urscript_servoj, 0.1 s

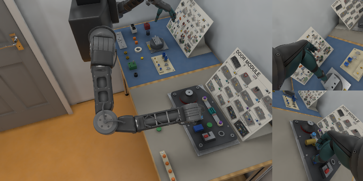R joints -16 62 12 102 91 -65 -51, 435 -444 118, -1 0 -100, 64 77 -1, 40, tips 15 19 125, 23 74 126, 6 74 125, -10 40 66. L joints 6 42 -2 142 41 -96 25, 418 251 254, 0 -1 -100, -98 20 -1, 96, tips 15 12 123, 21 -106 124, 4 -106 125, -13 -107 122. Torso joints 466. Base. Camera 161 -1026 1097, 0 64 -77, 99 -10 -8
servoj([-0.2857, 1.0906, 0.2032, 1.7838, 1.5826, -1.1266, -0.8926]) # right
rq_move(150) # right
set_thumb([0.015, 0.019, 0.125]) # right
set_index([0.023, 0.074, 0.126]) # right
set_middle([0.006, 0.074, 0.125]) # right
set_ring([-0.010, 0.040, 0.066]) # right
servoj([0.0967, 0.7378, -0.0275, 2.4714, 0.7111, -1.6674, 0.4380]) # left
rq_move(0) # left
set_thumb([0.015, 0.012, 0.123]) # left
set_index([0.021, -0.106, 0.124]) # left
set_middle([0.004, -0.106, 0.125]) # left
set_ring([-0.013, -0.107, 0.122]) # left
set_torso([0.466])
set_base([0.000, 0.000, 0.0000])

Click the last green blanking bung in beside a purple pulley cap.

servoj([-0.5369, 0.9793, 0.4324, 1.9261, 1.5312, -1.1599, -0.9069]) # right
rq_move(151) # right
set_thumb([0.016, 0.019, 0.125]) # right
set_index([0.023, 0.075, 0.126]) # right
set_middle([0.006, 0.075, 0.125]) # right
set_ring([-0.010, 0.040, 0.065]) # right
servoj([0.0986, 0.7380, -0.0308, 2.4716, 0.7086, -1.6683, 0.4393]) # left
set_base([0.000, 0.000, -0.0001])
